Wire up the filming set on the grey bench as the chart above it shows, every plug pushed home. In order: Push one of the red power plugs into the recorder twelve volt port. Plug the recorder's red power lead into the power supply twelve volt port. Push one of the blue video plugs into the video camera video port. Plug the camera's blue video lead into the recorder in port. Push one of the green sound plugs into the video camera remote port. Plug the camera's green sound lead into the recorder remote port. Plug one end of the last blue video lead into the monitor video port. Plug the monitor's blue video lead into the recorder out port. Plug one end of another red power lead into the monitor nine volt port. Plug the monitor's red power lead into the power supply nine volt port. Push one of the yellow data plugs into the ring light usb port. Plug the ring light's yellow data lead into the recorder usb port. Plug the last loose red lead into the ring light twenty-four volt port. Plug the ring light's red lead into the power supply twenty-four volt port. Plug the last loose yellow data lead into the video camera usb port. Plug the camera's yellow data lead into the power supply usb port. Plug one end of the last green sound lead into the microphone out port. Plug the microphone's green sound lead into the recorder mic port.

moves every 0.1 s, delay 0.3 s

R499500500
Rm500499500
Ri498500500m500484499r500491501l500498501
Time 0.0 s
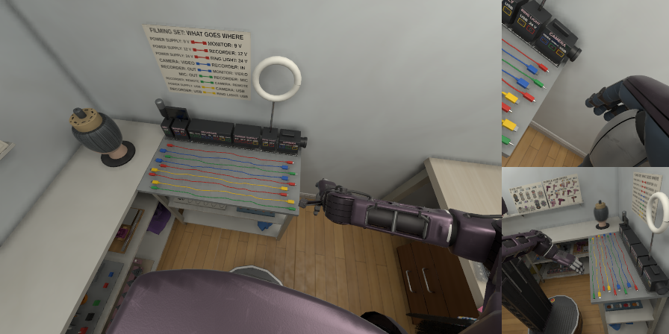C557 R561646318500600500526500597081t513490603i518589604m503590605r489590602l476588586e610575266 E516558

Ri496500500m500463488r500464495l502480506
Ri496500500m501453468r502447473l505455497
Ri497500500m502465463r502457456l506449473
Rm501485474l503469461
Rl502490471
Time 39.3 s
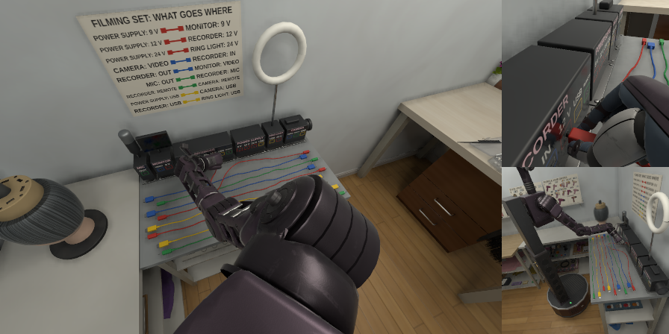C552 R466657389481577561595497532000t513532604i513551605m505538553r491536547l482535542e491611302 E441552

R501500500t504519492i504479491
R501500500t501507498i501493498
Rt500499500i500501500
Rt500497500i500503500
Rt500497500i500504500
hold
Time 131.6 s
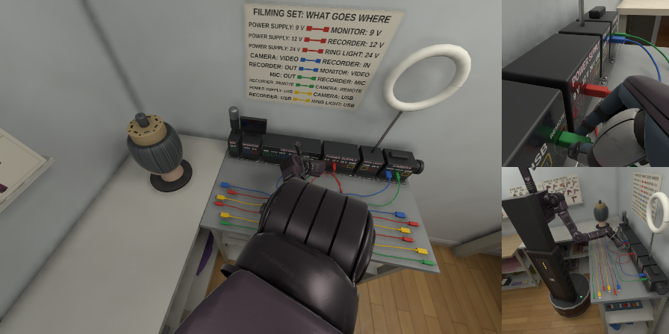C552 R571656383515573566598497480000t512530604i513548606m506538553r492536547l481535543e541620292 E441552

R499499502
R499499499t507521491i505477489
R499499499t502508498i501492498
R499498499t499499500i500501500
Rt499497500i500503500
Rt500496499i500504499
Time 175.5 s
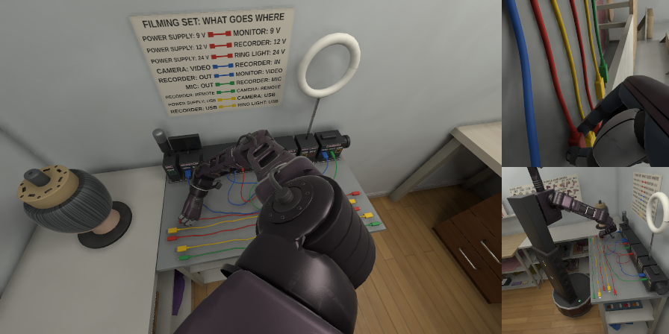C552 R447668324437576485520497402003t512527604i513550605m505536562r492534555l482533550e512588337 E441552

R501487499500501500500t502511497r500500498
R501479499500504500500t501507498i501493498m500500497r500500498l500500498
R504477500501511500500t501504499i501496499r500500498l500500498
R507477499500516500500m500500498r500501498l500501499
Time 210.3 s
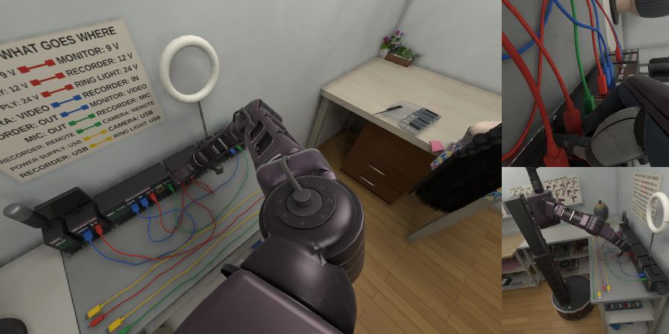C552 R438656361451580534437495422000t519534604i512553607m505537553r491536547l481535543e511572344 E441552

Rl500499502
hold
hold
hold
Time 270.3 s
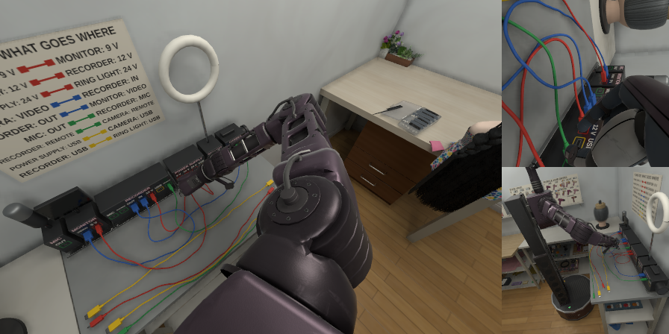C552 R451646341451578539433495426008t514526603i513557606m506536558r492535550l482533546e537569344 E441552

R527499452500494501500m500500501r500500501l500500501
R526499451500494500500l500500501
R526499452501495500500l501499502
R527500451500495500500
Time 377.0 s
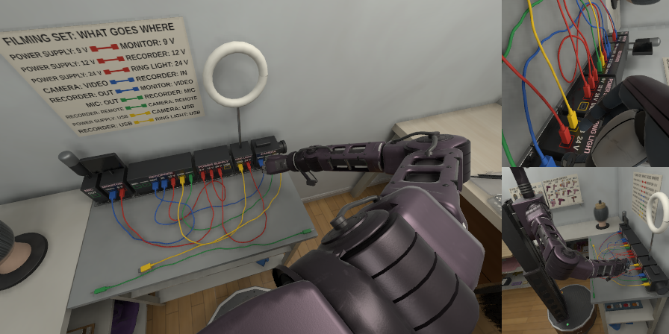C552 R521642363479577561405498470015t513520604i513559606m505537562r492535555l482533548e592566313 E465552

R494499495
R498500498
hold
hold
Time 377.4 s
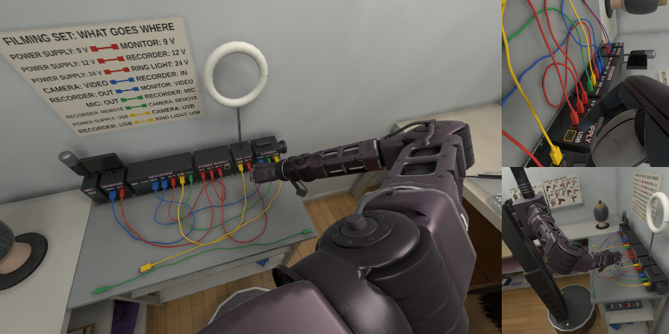C552 R512639354479576561405497470015t513520604i513559606m505537562r492534555l482533550e590562316 E465552

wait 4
B502503502
B506512507
R497499500 B511525513
B517537520
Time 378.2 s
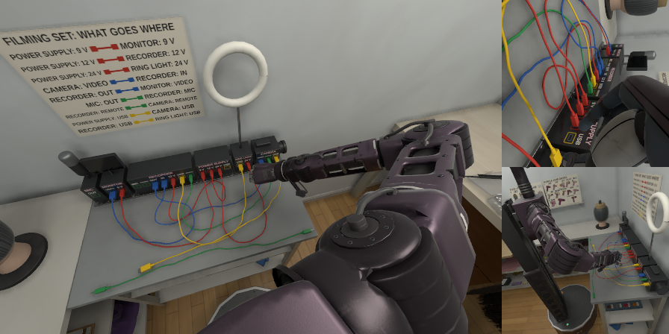C552 R512639353478577561405497469015t513520604i513559606m505537562r492534555l482533550e590562316 E465552

B522547526
B524552529
B524555530
B523553528
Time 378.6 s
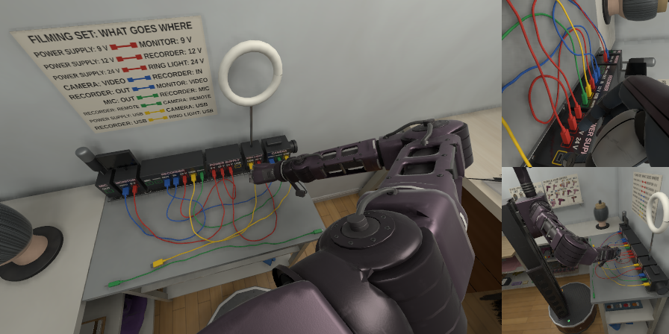C552 R511639353478576561405497469015t513520604i513559606m505537562r492534555l482533550e584562316 E465552

B522548526
B518539522
R501499500 B513528516
B507515508
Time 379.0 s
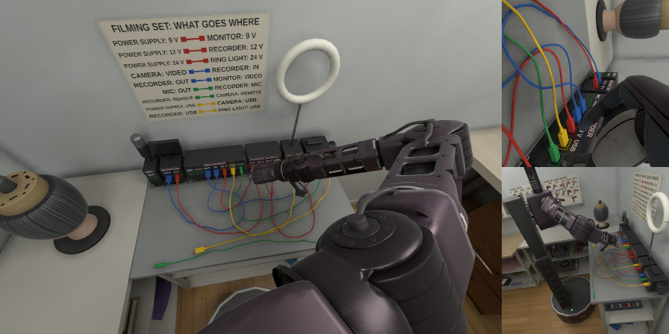C552 R512639353478577560405497469015t513520604i513559606m505537562r492534555l482533550e591562316 E465552

hold
hold
hold
hold
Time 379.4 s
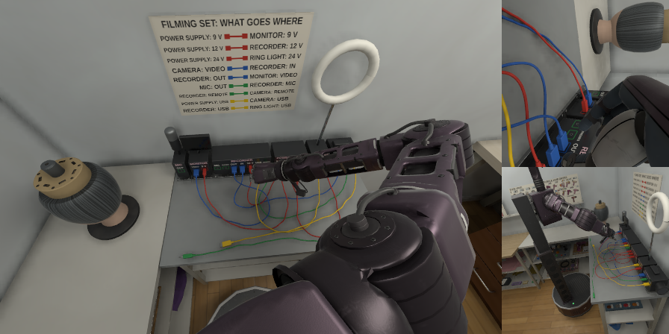C552 R513638353479577561405498470015t513520604i513559606m505537562r492534555l482533550e592562316 E465552

hold
hold
hold
hold
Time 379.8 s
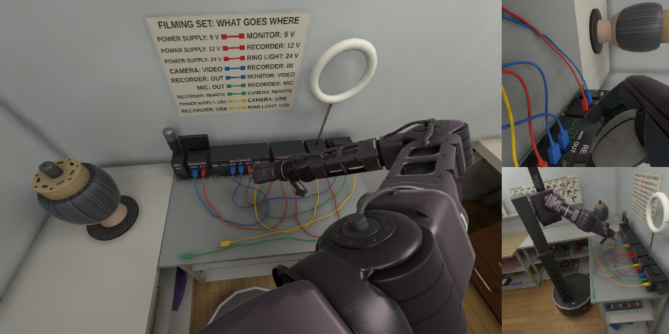C552 R512639353478577561405497469015t513520604i513559606m505537562r492534555l482533550e590562316 E465552

R497499498500499500500
R491500494500495501500
R480501486500486502500
R470502476500477503500
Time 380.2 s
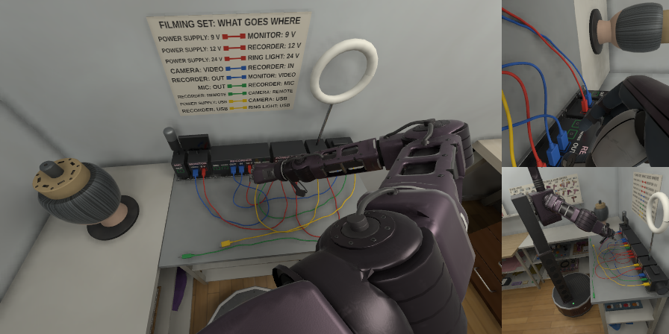C552 R512639353478577561405497469015t513520604i513559606m505537562r492534555l482533550e590562316 E465552

R463502465500468503500
R461503456500461503500
R464505449500456503500e477521511
R472506447501453502500e475523510
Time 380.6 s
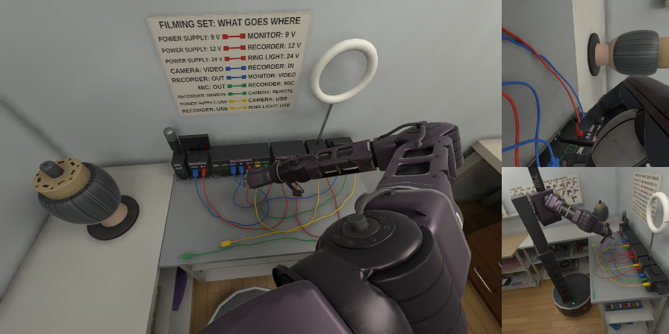C552 R504639347465576555412495452015t513520604i513559606m505537562r492534555l482533550e588565318 E465552

R483508449502453500500e474521509
R492508455502455498500e473518509
R499507463502460497500e474515508
R503507472502466497500e477513506
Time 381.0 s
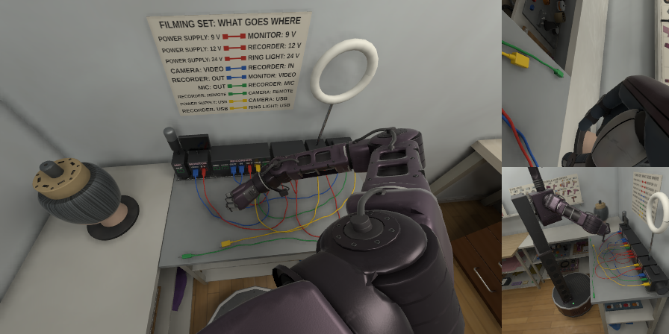C552 R490641326437573525456493411015t513520604i513559606m505537562r492534555l482533550e579573322 E465552

R504505482502474497500e482509505
R503503490502483497500e488506503
R501501495
R500500498500498499500
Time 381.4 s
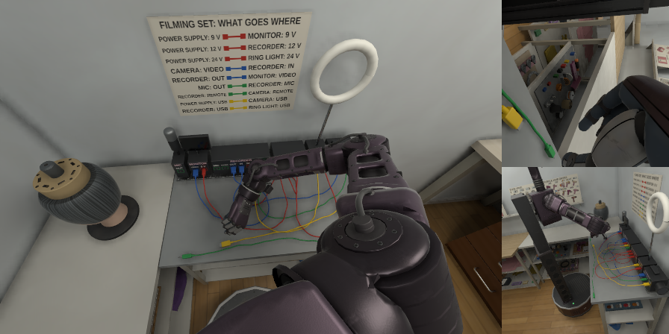C552 R489644309435575489512496401015t513520604i513559606m505537562r492534555l482533550e569579325 E465552

hold
hold
R498510498t500502500i500497500
R497521497500499500500t500503500i500495499l501500499
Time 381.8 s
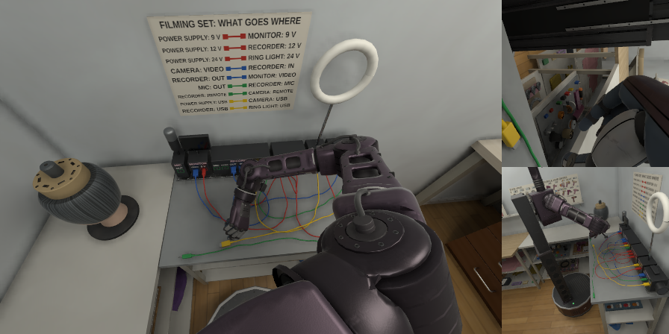C552 R490645306439577481527498404015t513520604i513559606m505537562r492534555l482533550e565581326 E465552

R495531497t501508499i501491498m500500498r500500498l501500498
R495537497500498500500t500502500i500497500m500499500r500500501l501500500
R496535497t500499500i500503500m500500501r500500501l500500501
R497529498i499504501m500500501l500500501
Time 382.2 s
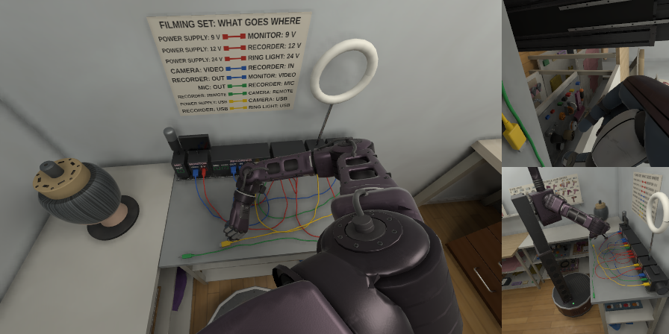C552 R489649306439577480528497404012t513522604i513556605m505537562r492534555l482533550e563583325 E465552

R498521499501500500500
R499515500t500504500i500497500
R500509501i500495500
R499505502t500504500i500495500
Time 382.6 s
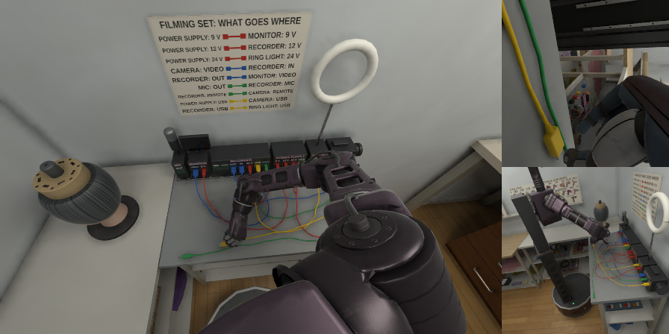C552 R488662305439576478530497405009t513524604i513554605m505537562r492534556l482533550e557591323 E465552

R499503502t500499500i500499500
R499502501t501504499i501495498m500500499r500500499l500500499
Rt501508498i501491497m500500497r500500497l500500498
hold
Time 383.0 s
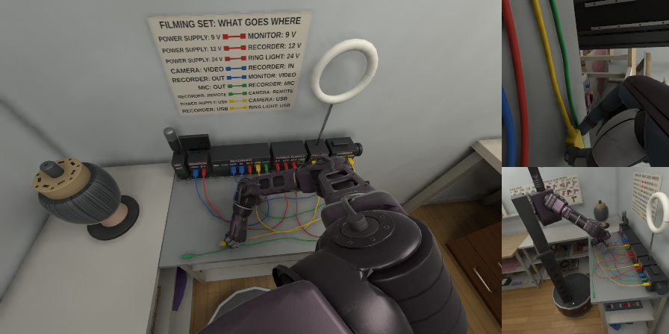C552 R488668306439576479530497405007t513526604i513553606m505537562r492534556l482533550e554594321 E465552

Rt502509498i501492498m500500497l501500498
Rt502508498m500500497r500500498l501501498
Rr500500498
Rm500500497r500500498l500500498
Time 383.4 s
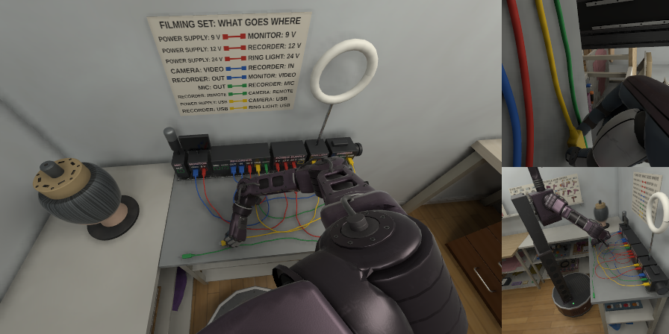C552 R488669306439576479530497405005t512526604i513552605m506537560r492534553l482533548e554594321 E465552

hold
R499496499t503511497i502490497m500500498r500500498l500500498
R500487499m500500498r500500498
R502475500500504500500t502512496i502489496m500500498r500500498l500501498
R507464500500510500500r500501498
R511460501500515500500m500501498
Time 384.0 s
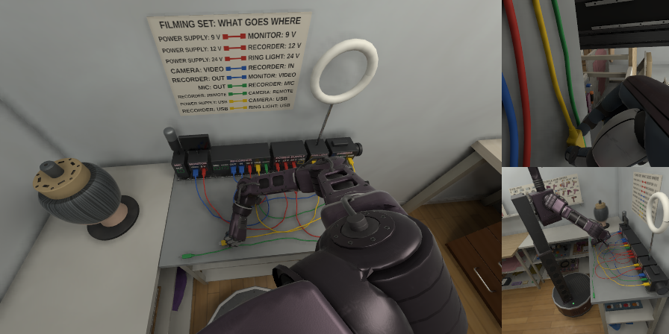C552 R488668306439577479530497405005t513527604i513552605m506537555r492534550l482533545e554594322 E465552

R514460503500518500500
R517466506499518501500
R522474511499519501500
R527484517500519500500t501511497r499501499l500501499
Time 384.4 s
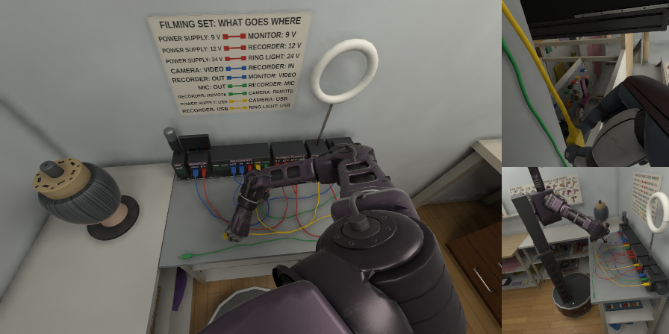C552 R491653307437577489515498401005t513527604i513552605m506538553r492534548l482534543e565585323 E465552

R531492522500519500500
R532498525500518500500
R533500526500518500500
R534501527500519500500
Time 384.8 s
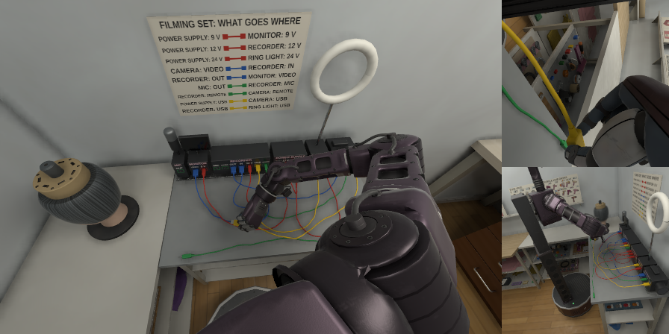C552 R501644314436577507487498401005t513527604i513552605m506538552r492535547l482535543e581574320 E465552

R534501527500519500500
R535501527500519500500
R534501527501519500500
R533501527501519500500
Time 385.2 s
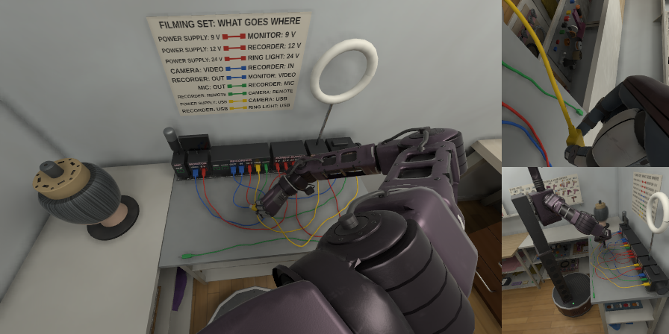C552 R513643324439577521464497407005t513527604i513552605m506538552r491535547l482535543e590566315 E465552

R533501527500519500500
R533501527500519500500
R534501528500519500500
R533501527500519500500
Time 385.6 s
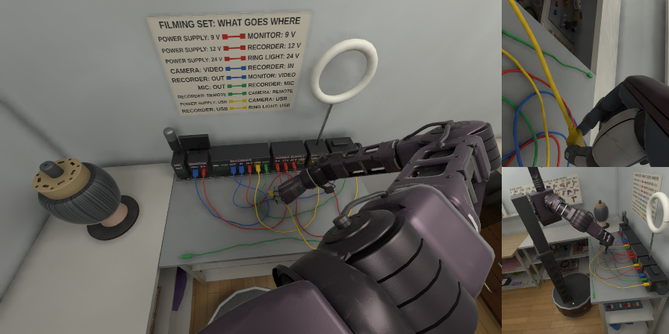C552 R528644337448577537440497420005t513527604i513552605m506538552r491535547l482535543e595559312 E465552

R533501527501519500500
R532501528501519500500
R531502528500519500500
R527507527500519499500
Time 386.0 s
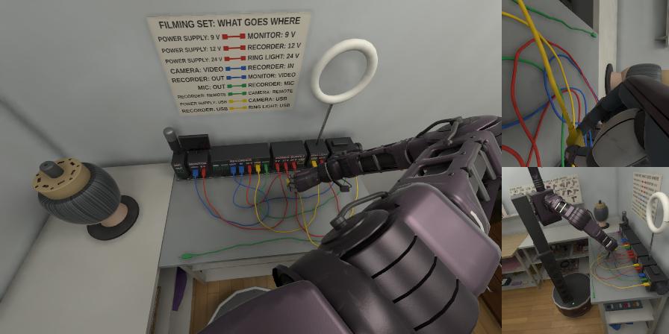C552 R542645349459577550420497440005t513527604i513552605m506538552r491535547l482535543e596556311 E465552

R520513527500518499500
R511519526500516500500
R503524524500514500500
R497522520501511499500
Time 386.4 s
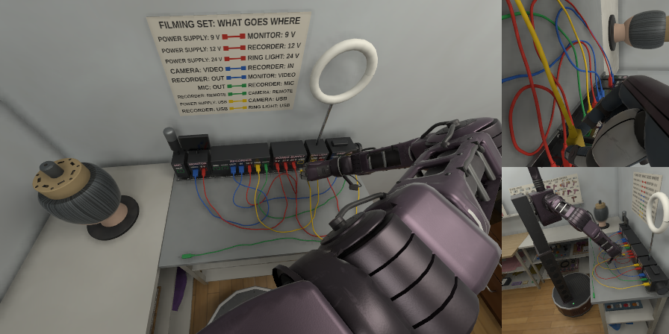C552 R557647363477577560406497467005t513527604i513552605m506538552r491535547l482535543e596557311 E465552

R495515517501507499500
R497508512
R498503505500501500500
hold
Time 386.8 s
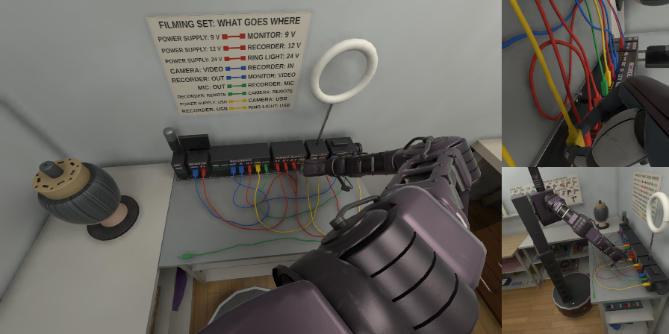C552 R559656373488577563401497485005t513527604i513552605m506538552r491535547l482535543e593567311 E465552

hold
hold
R499498503498498500500
R499498506497496500500
R499498507497497499500
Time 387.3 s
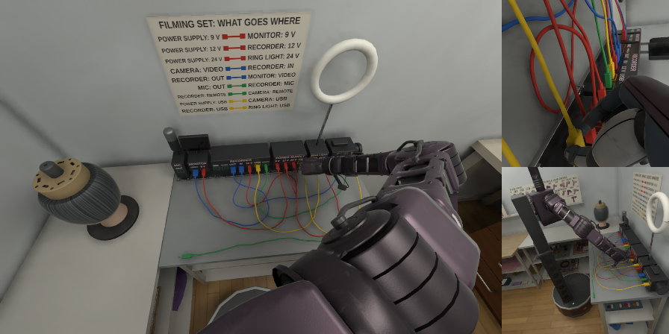C552 R559657376489577563401497486005t513527604i513552605m506538552r491535547l482535543e591571312 E465552

R499499506498498499500
R499499505
R499499504
R499499504
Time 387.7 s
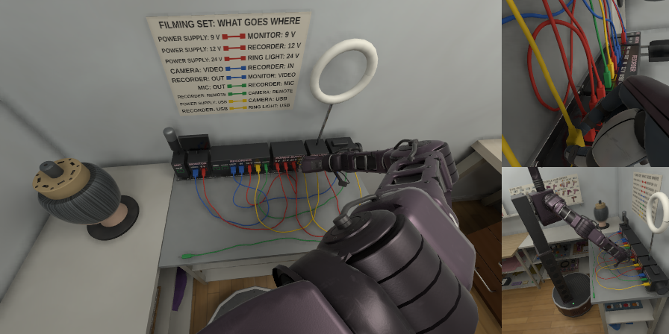C552 R559657377487578561402497483005t513527604i513552605m506538552r491535547l482535543e589572314 E465552

Rt499512496r500501500
hold
hold
R498500499501502500500
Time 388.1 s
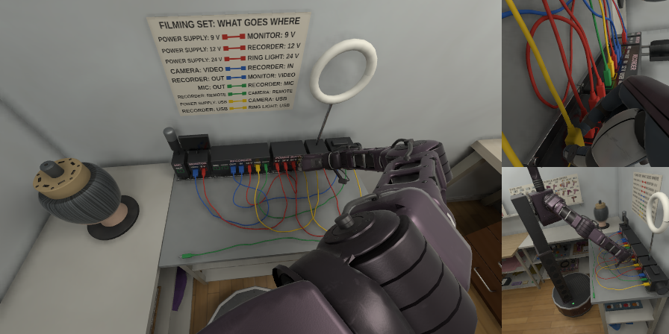C552 R559657379487579559402497482005t515527604i514551605m506538552r491535547l482535543e588573315 E465552

R499499497501504500500
R499499499
R499499502500501500500
R499500503
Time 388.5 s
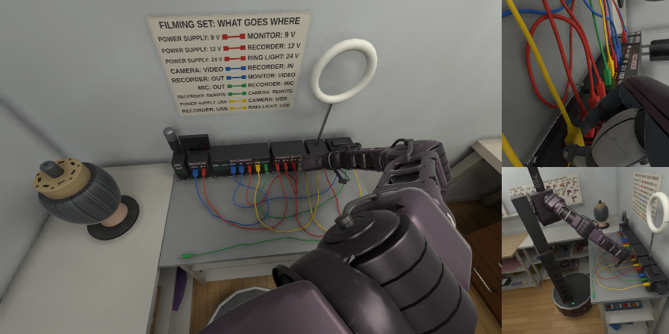C552 R559657379487579560402497482005t515527604i514551605m506538552r491536547l482535542e588572315 E465552

R498500504
hold
hold
hold
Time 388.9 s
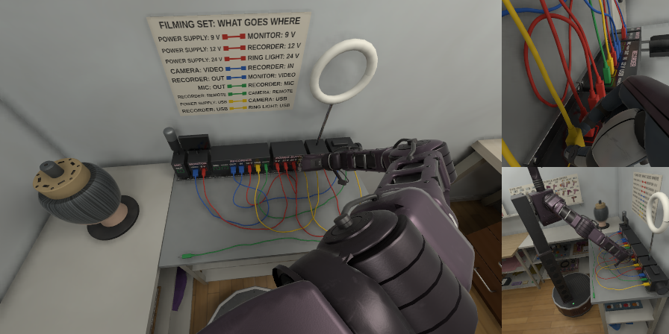C552 R559657379489579560401497485005t514527604i514552605m506538552r491536547l482535542e589572314 E465552

hold
hold
R499500499
R499500497
R499500497
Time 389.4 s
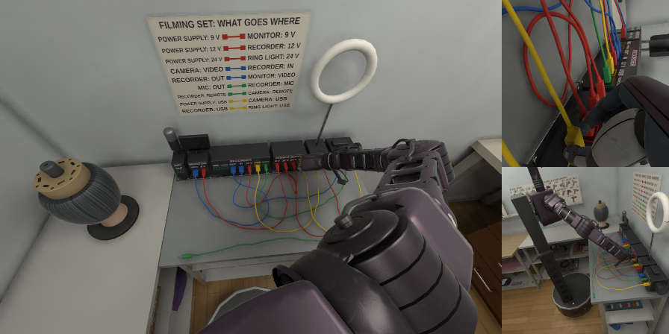C552 R559657379489579560401497485005t514527604i514551605m506538552r491536547l482535542e588572315 E465552

hold
hold
hold
hold
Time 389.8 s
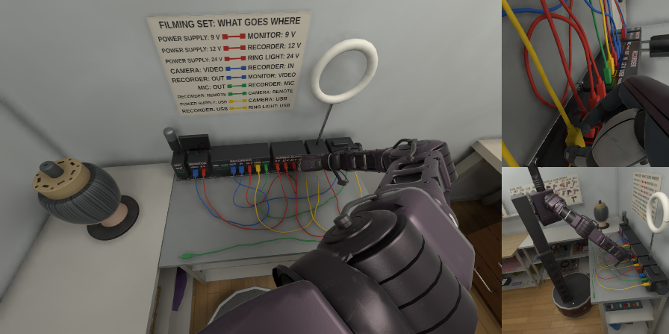C552 R559657378489579560401497485005t513527604i513552605m506538552r491536547l482535542e589572314 E465552

hold
R500500498
hold
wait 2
R499500501
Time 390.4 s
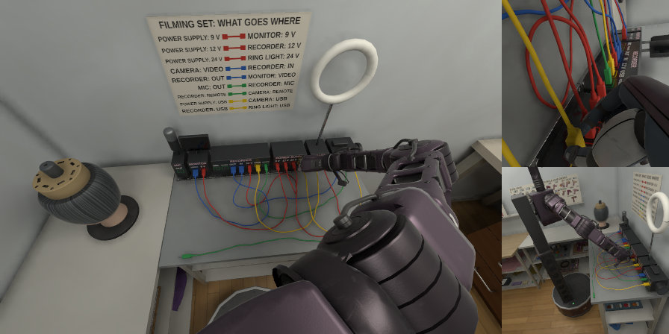C552 R559657378489579560401497485005t513527604i513552605m506538552r491536547l482535542e589572314 E465552

R499500503
R498500504
R498499504
hold
hold
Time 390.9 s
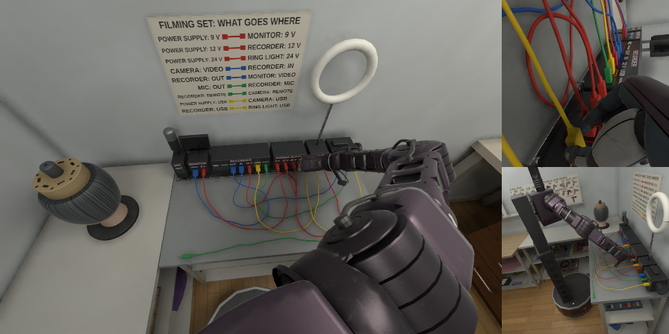C552 R559657379489579560401497485005t513527604i513552605m506538552r491536547l482535542e589572314 E465552

hold
R499500501t500519493i502482493m500500501l500500501
R499500500t501528488i504474488
R500499500t502528487i505474487
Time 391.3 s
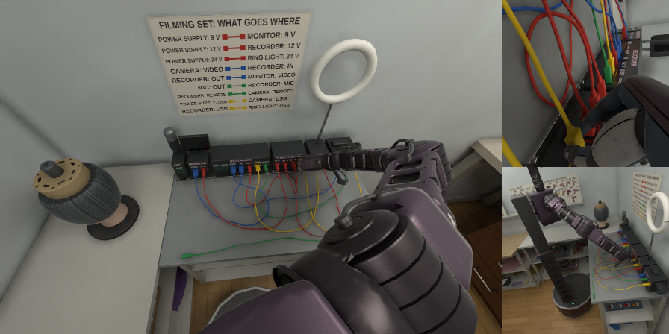C552 R559657379489579560401497485005t514527604i514552605m506538552r491536547l482535542e588573315 E465552

R500498501i505473487
R500499501
R500499501l500500499
R499500501
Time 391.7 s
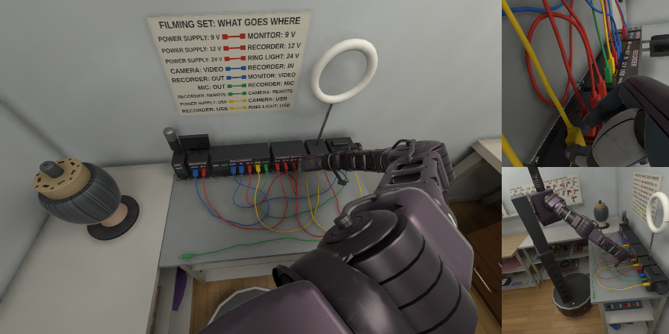C552 R559657379489579560401497485004t513528604i514551605m506538553r491536547l481535543e588572314 E465552

Re497500503
R497501501
R497501501
R496500501
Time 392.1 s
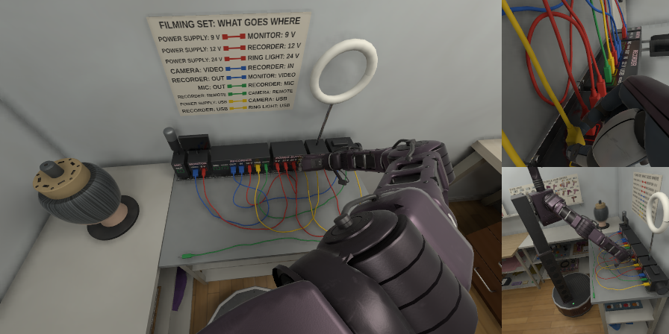C552 R559657379489579560401497485004t513529604i514552605m506538553r491536547l481535543e588572314 E465552

R496500501
R497499502
hold
R499498502
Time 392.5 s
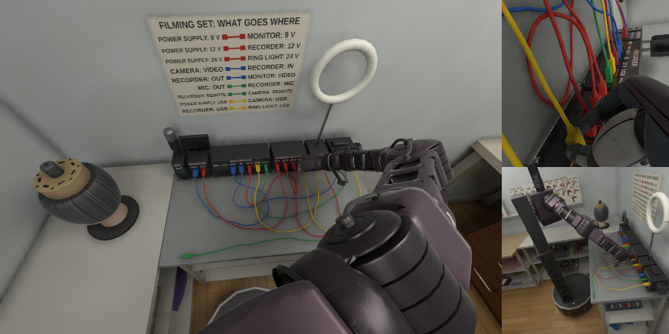C552 R559657379489579560401497485004t513528604i514551605m506538553r491536547l481535542e588572315 E465552

R499499503
R499499504
R499499504
R499499505
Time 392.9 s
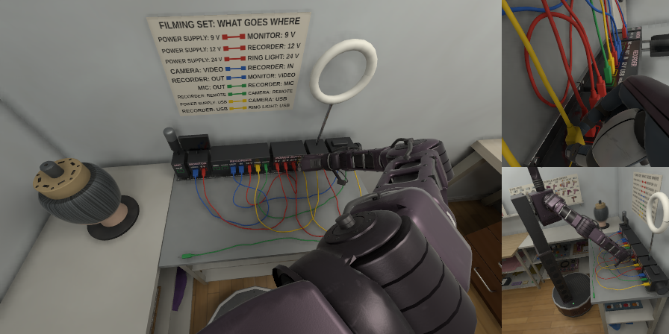C552 R558657379489579560401497485004t513528604i514552605m506538553r491536547l481535542e588572315 E465552

R499500505
hold
hold
R499500503
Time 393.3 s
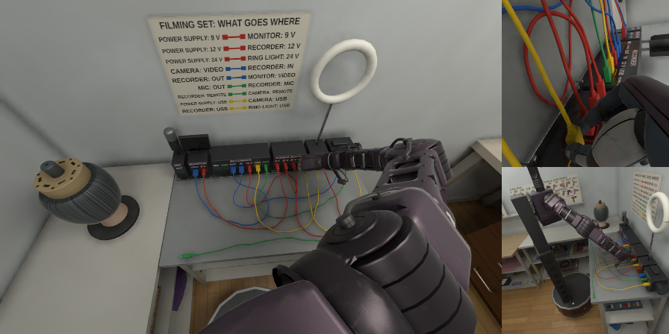C552 R559657380489579560401497485004t513529604i514552605m506538553r491536547l481535542e588572316 E465552

R499500500
R499500498
R500500497500501500500
R500499497500503502500t504526487m500500499
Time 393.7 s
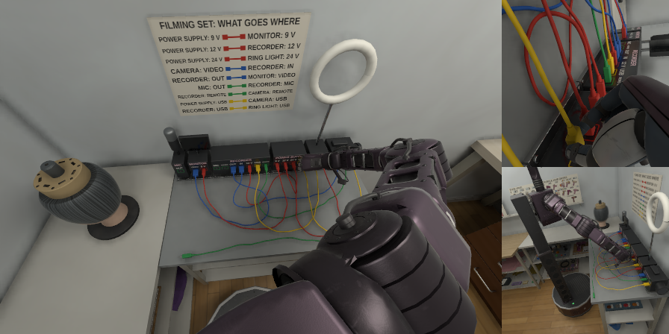C552 R559657380488579560401497485004t513529604i514552605m506538553r491536547l481535542e588572315 E465552

R500499498500505503500
hold
R499499500
R498499500
